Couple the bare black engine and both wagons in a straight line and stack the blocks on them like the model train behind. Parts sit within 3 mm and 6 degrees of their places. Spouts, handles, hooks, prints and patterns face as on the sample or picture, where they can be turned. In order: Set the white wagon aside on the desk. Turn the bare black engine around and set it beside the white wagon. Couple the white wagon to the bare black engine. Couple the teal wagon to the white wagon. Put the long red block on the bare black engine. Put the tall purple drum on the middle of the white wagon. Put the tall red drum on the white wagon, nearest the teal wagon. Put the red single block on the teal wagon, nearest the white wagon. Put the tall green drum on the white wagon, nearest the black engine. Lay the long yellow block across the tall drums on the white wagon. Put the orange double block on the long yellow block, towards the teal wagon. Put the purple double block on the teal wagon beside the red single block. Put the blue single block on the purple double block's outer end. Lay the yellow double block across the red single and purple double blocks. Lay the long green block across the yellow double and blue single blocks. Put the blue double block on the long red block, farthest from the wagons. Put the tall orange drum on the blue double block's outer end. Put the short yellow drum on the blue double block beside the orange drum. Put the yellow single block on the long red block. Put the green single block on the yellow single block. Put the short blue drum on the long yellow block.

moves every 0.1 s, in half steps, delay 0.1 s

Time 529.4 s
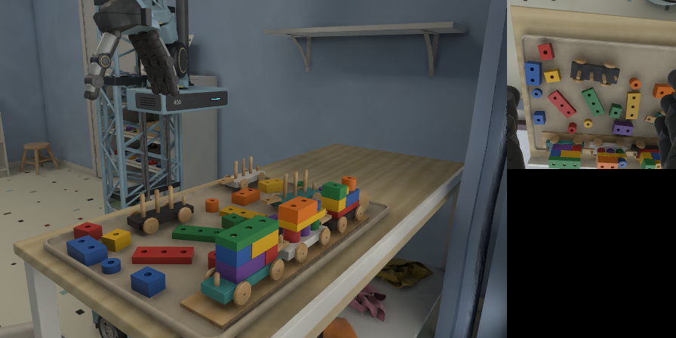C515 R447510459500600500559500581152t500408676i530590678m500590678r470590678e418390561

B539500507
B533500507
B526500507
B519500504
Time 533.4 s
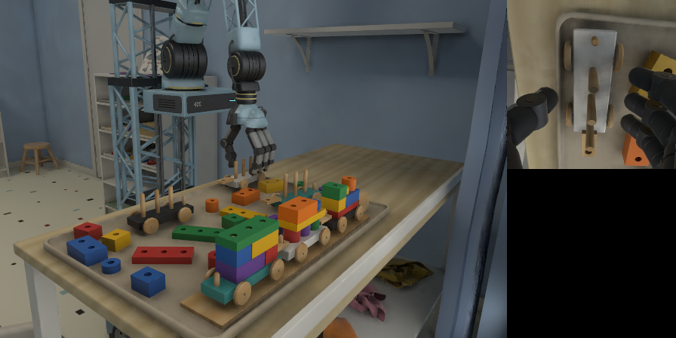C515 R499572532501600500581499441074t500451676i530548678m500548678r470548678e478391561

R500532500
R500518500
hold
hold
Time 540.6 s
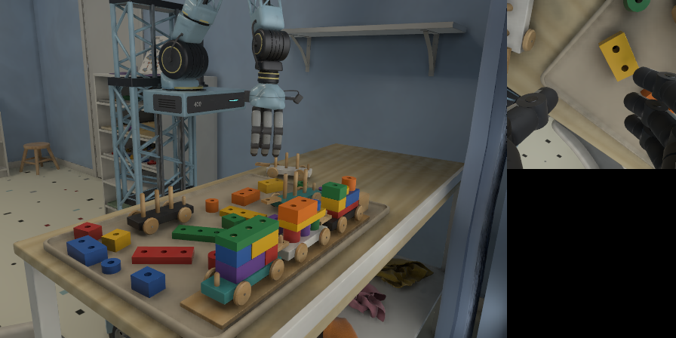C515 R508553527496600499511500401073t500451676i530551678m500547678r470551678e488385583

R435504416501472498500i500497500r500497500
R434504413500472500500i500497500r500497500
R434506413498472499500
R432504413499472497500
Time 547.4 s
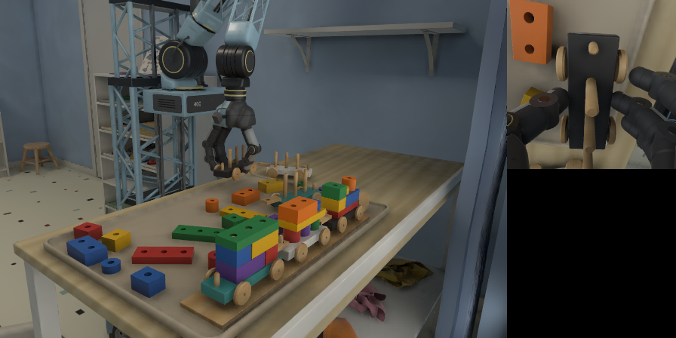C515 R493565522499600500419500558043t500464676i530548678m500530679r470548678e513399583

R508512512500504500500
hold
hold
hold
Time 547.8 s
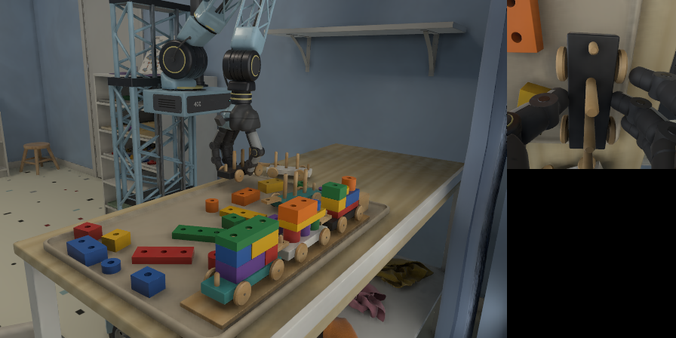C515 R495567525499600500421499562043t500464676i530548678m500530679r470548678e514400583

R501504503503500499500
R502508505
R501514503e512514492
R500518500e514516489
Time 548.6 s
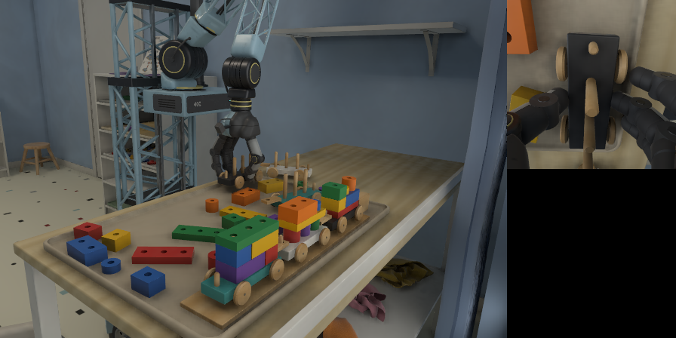C515 R495573525499600501421499562043t500464676i530548678m500530679r470548678e517404578

Re499504493
hold
hold
hold
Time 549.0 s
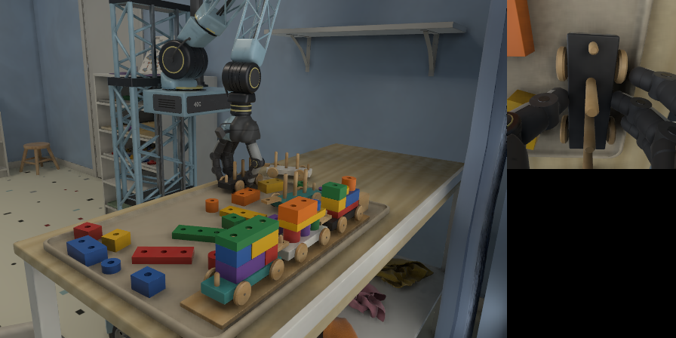C515 R495575525500600501421499562044t500463676i530548678m500531679r470548678e517405577

Rt500501500m500499500
R500498500t500499500m500499500
Ri500501500m500501500r500501500
hold
Rt500499500i500502500m500501500r500502500
R500496500i500502500r500502500
R500488500t500495499i500506500m500505499r500506500
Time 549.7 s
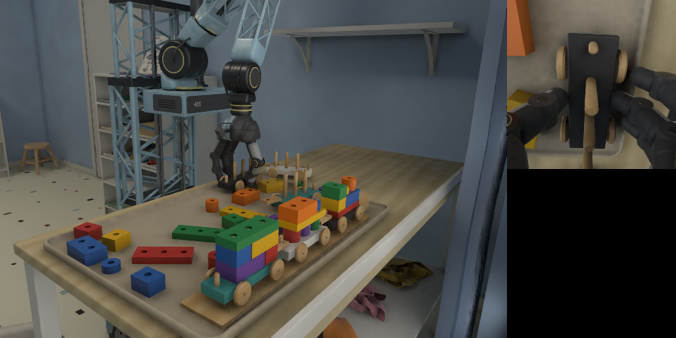C515 R495574525499600501421499562048t500462676i530550678m500533679r470550678e516405578

R499474502500498500500t500488499i500508500m500510499r500508500
R505446504500494500500i500507500m500513499r500507500
R510422511500484500500t500492500i500503500m500512499r500503500
R523420523500458500500
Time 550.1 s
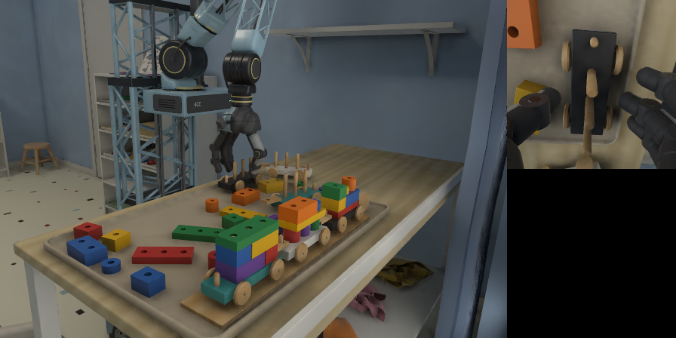C515 R496564526500600501418499557069t500452676i530557678m500544678r470557678e513398586

R535432533500430500500i500499500m500503500r500499500
R547452543500414500500i500498500r500498500
R553470552499412502500i500497500r500497500
R558490557501412503500i500496500r500496500
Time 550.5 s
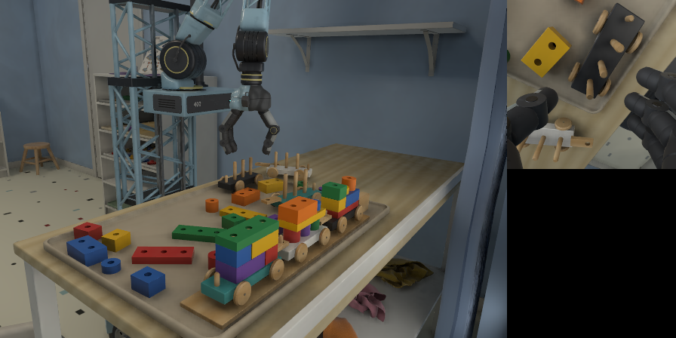C515 R505553535499600500400499505074t500450676i530555678m500548678r470555678e502388599

R561502556502412501500
R561510556501412498500i500497500r500497500
R560512557501412498500i500497500r500497500
R561514560501412498500i500497500r500497500
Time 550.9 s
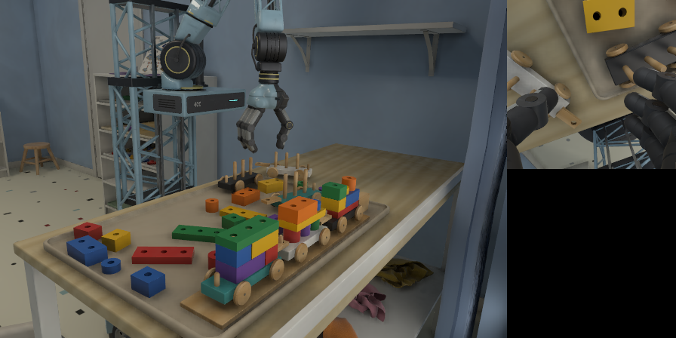C515 R517555547499600499417498444074t500450676i530552678m500548678r470552678e499386602

R562514556501412498500i500496500r500496500
R559514555501418498500
R555512553501428498500
R542510543501452498500
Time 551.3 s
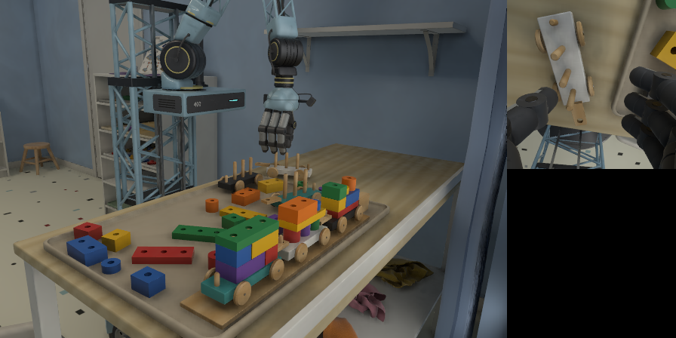C515 R531558560500600499468499405074t500450676i530548678m500548678r470548678e500386604

R529506528500478500500
R514502513
R505500504503500499500
R498500499
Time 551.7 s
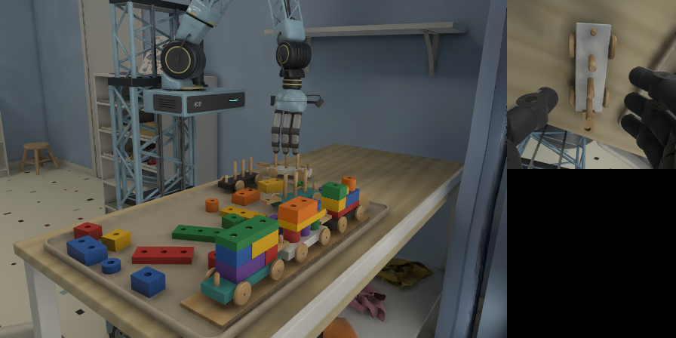C515 R533558563500600499473499404074t500450676i530548678m500548678r470548678e501386605

hold
hold
R500510500
R498524499
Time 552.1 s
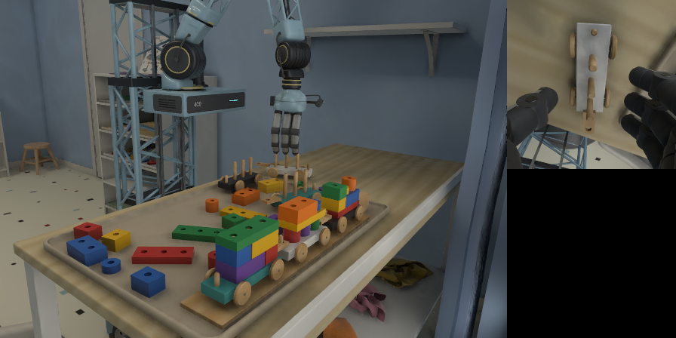C515 R533559563500600499473499404074t500450676i530548678m500548678r470548678e502387604

R500542500
R500556500
R501562498
R500558500
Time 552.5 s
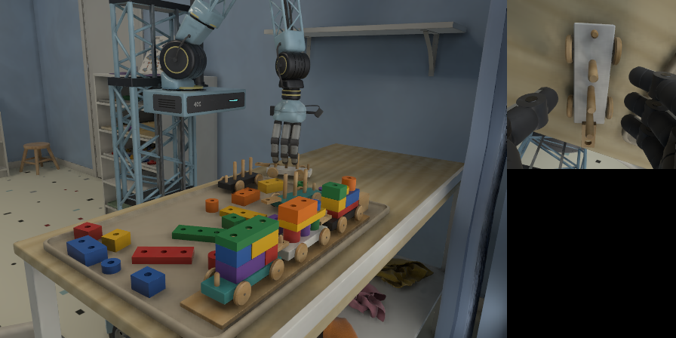C515 R533570563500600500472499404074t500450676i530548678m500548678r470548678e509393597

R500544500498500499500
R498530499
R498514499
hold
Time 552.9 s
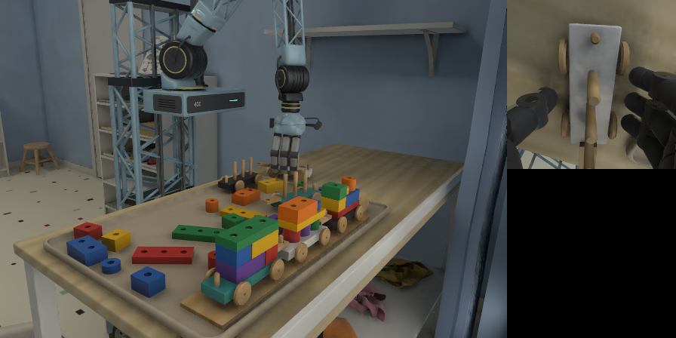C515 R533577562500600499472499404074t500450676i530548678m500548678r470548678e514397591

hold
hold
R500500500
Rt500515500m500487500
hold
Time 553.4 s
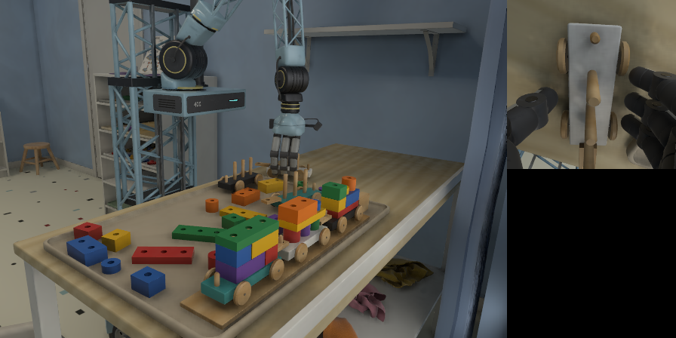C515 R533577563500600499472499404073t500451676i530548678m500547678r470548678e513397591

Rm500487500
Rm500490500
Rm500493500
Rt500503499m500494499
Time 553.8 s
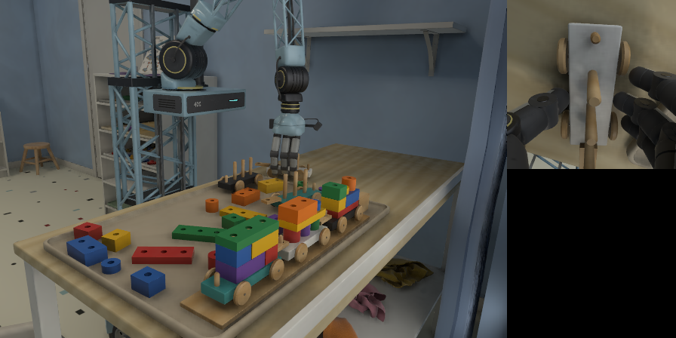C515 R533577563500600499472499404045t500464676i530548678m500533679r470548678e513397591

Rt500504499m500491499
Rt500505499m500488498
Rt500506499m500485497
Rt500507499m500484496
Rt500508498m500483495
Rt500510498
hold
R500494500
R500482500
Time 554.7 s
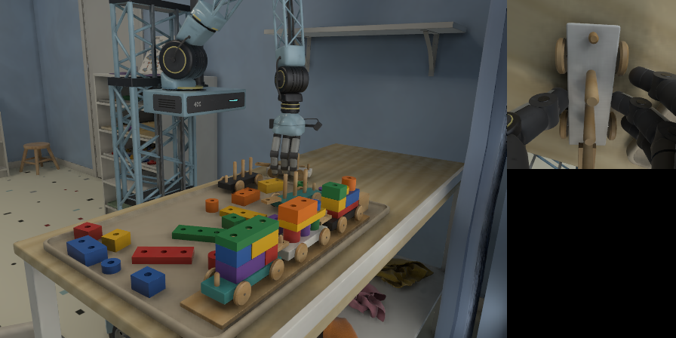C515 R533577563500600499472499404043t500464676i530548678m500530679r470548678e513397591

R497458497500502500500
R490432489500504500500
R474418471500518500500
R452420450500542500500
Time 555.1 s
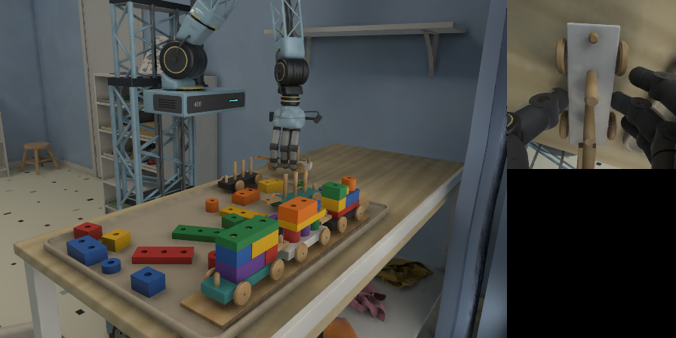C515 R531564560500600499467499406043t500464676i530548678m500530679r470548678e505389599

R435438429502562501500
R424458416502572501500
R416476408499578502500
R414484407499578502500
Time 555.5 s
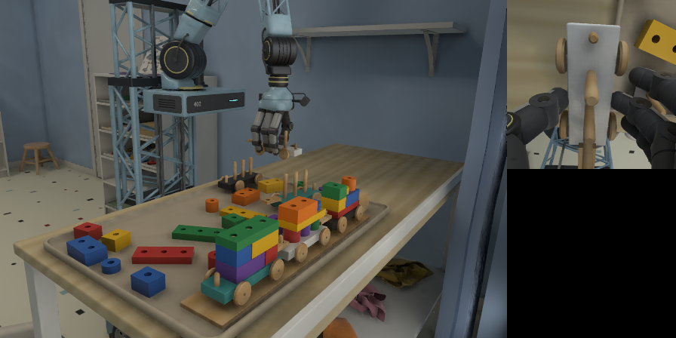C515 R516554543500600500426500432043t500464676i530548678m500530679r470548678e497385598

R414488409499578502500
R414488407499578502500
R414488407499578502500
R414488407499576502500e526526457
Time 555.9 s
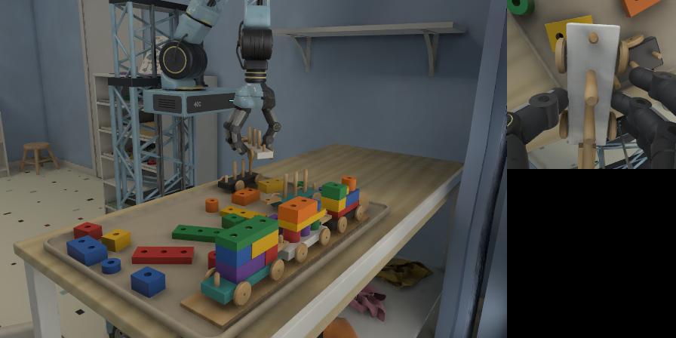C515 R501552527500600500403500475043t500464676i530548678m500530679r470548678e498388590

R414490407499576502500e528532451
R415492410499578502500
R418504413499576502500
R423524417499570502500
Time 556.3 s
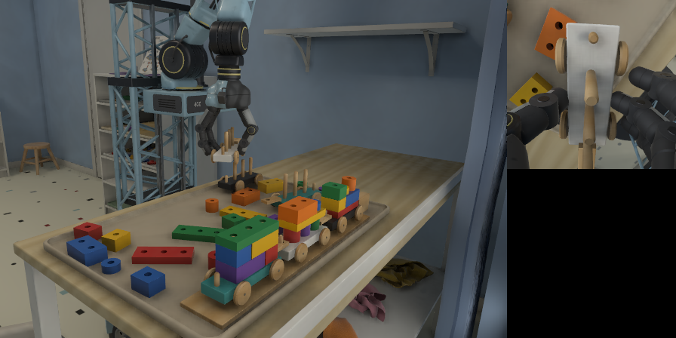C515 R483550508500600501405499531043t500464676i530548678m500530679r470548678e503395578

R438550433499554502500
R457568454497532501500
R476568476497514501500
R491550491
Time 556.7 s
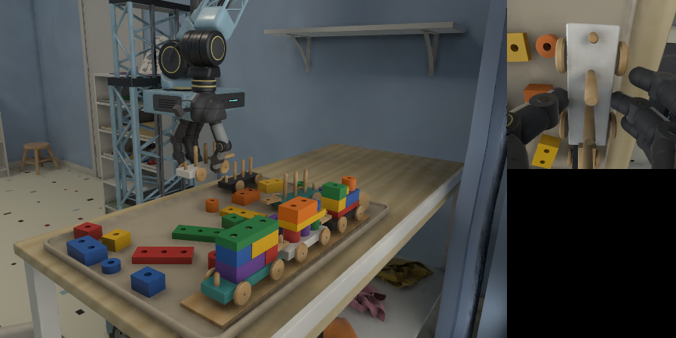C515 R471561495499600501421499561043t500464676i530548678m500530679r470548678e507407561

R499528497
R502510501
hold
hold
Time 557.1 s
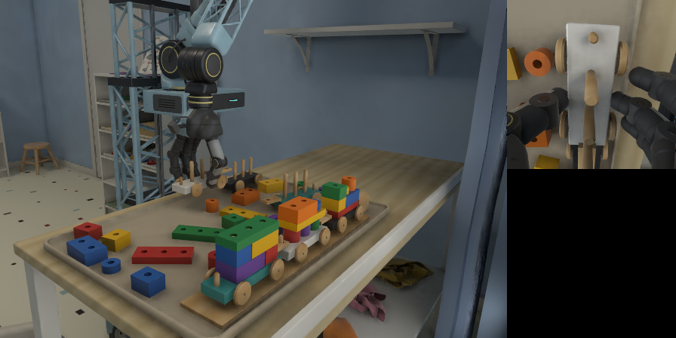C515 R471567494499600501421499561043t500464676i530548678m500530679r470548678e507409558

R500504504
R500510504
R498516504
R499518502
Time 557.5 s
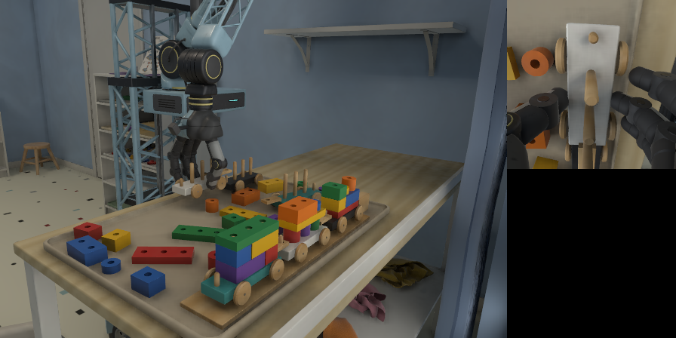C515 R471569495499600500421499561043t500464676i530548678m500530679r470548678e507410557

R500520500
R500520500
R500520500
R500518500
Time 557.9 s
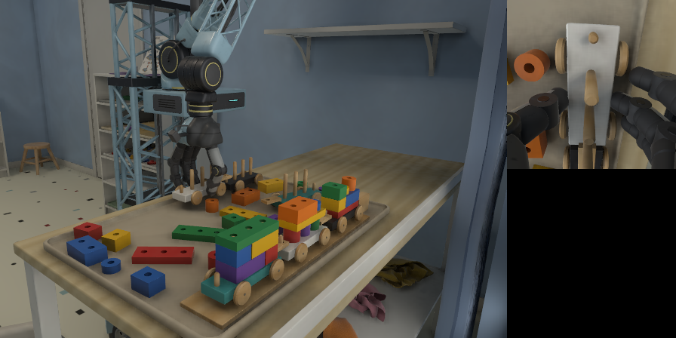C515 R471573495499600501421499561043t500464676i530548678m500530679r470548678e507412554

R500510500
hold
hold
Rt500501500m500499500
hold
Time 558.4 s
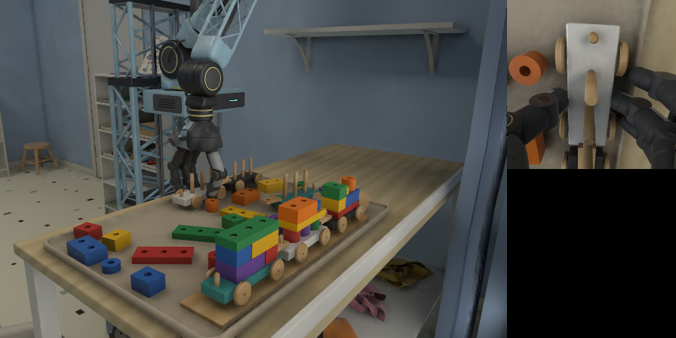C515 R471575495499600501421499561043t500464676i530548678m500530679r470548678e507413553

R500498500t500499500m500499500
Ri500501500m500500499r500501500
Rt500499500i500502500r500502500
R500496500m500501500
R500486500t500497500i500504500m500503500r500504500
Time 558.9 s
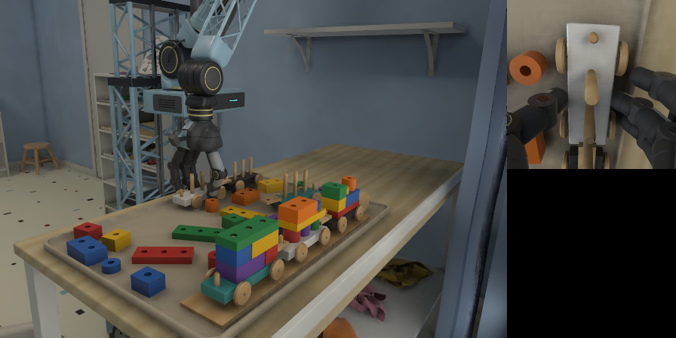C515 R471574495499600501421499561047t500462676i530549678m500532679r470549678e507412553

R502472501t500491499i500507500m500508500r500507500
R504444500500498500500t500488499i500508500m500512499r500508500
R509420500500490500500i500505500m500513499r500505500
R518414499500462500500t500495500i500501500r500501500e488450562
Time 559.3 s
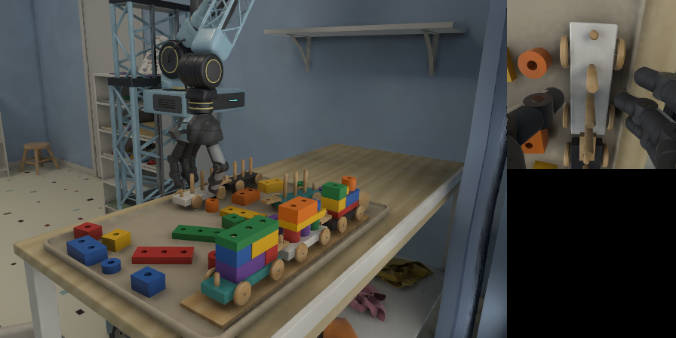C515 R471566495499600500420499560064t500454676i530556678m500541678r470556678e506406561

R525422498500434500500i500499500r500499500
R537438495502416501500i500498500r500498500
R544450494502410501500i500497500r500497500
R553464493500410500500i500497500r500497500
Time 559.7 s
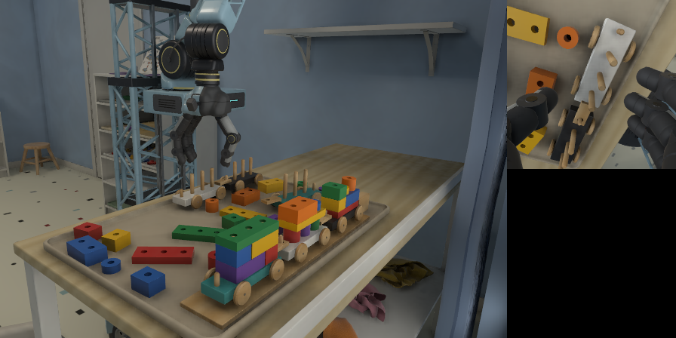C515 R477551494499600500401499517074t500450676i530555678m500547678r470555678e500397570

R562476495500410500500i500497500r500497500
R564490494500410500500i500497500r500497500
R567502493500410500500i500497500r500497500
R568506491501412498500i500497500r500497500
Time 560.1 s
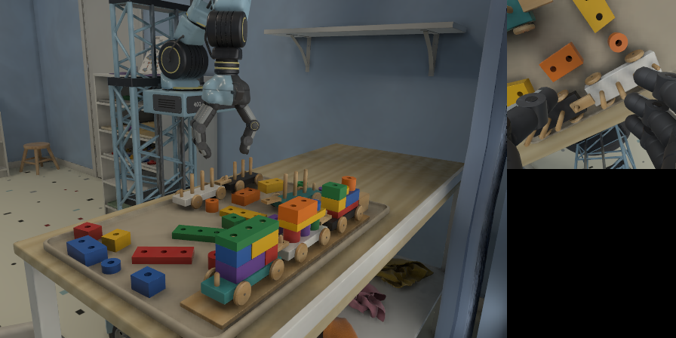C515 R492547493499600499416498446074t500450676i530552678m500548678r470552678e496393572

R566510494501412498500i500497500r500497500
R567512493500410500500i500497500r500497500
R566512494500410500500
R567510493501410498500
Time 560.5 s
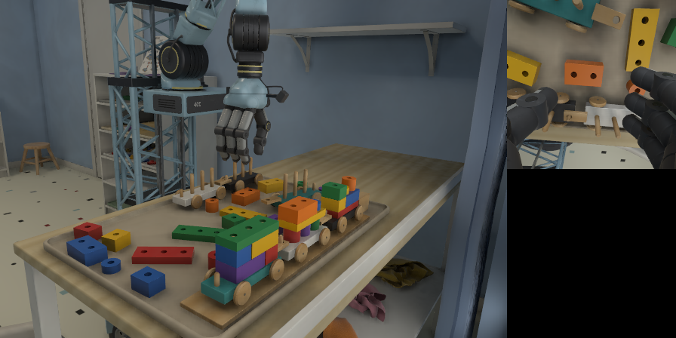C515 R504549491499600499459498409074t500450676i530549678m500548678r470549678e495394568

R565510492501412498500i500499500r500499500
R565512492501412498500
R567512493500412500500
R569512493500414500500
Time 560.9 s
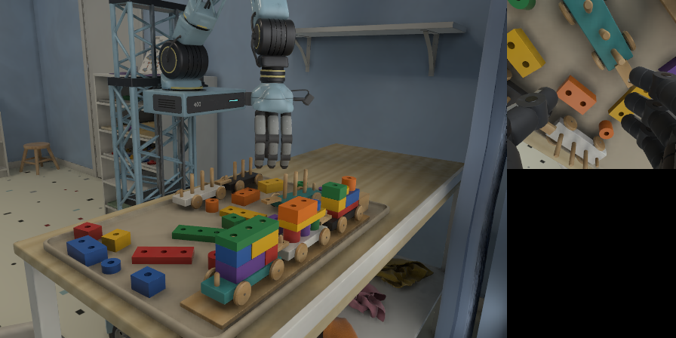C515 R518551490500600499522499402074t500450676i530548678m500548678r470548678e494397563

R569512493499424497500
R555510494499450497500
R538506497501476498500
R521502498
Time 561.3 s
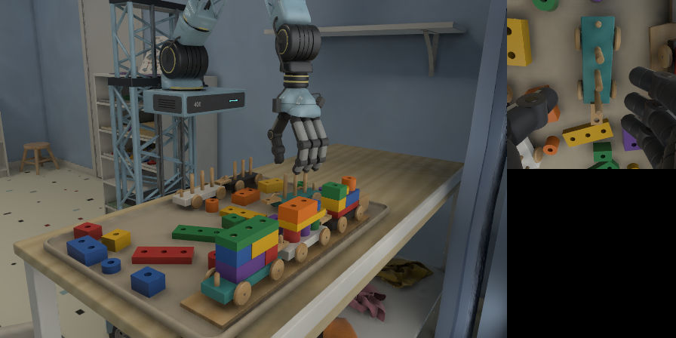C515 R531554489501600499564499423074t500450676i530548678m500548678r470548678e495400559

hold
hold
hold
R500512500
